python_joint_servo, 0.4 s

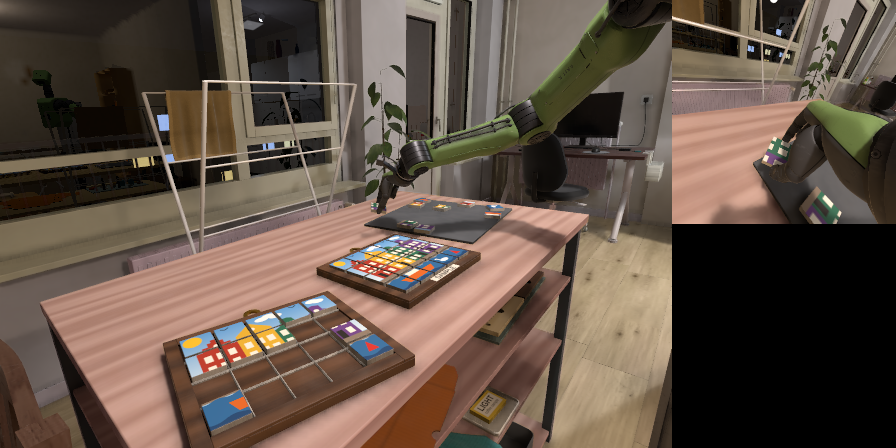R joints -8 53 84 -73 119, 396 -641 65, 32 -27 -91, -23 -95 20, 25, tips 15 19 125, 15 73 125, 7 45 63, -10 43 56. Torso joints 811. Base. Camera 694 403 335, -15 -95 -29, -98 17 -5
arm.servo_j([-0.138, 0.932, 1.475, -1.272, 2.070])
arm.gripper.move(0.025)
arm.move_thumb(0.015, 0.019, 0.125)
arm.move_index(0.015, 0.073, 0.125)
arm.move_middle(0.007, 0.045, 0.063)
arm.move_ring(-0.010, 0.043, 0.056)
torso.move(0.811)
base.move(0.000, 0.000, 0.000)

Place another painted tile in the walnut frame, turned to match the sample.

arm.servo_j([-0.336, 1.040, 1.560, -1.005, 2.063])
arm.gripper.move(0.010)
arm.move_thumb(0.016, 0.032, 0.122)
arm.move_index(0.016, 0.061, 0.123)
arm.move_ring(-0.010, 0.042, 0.056)
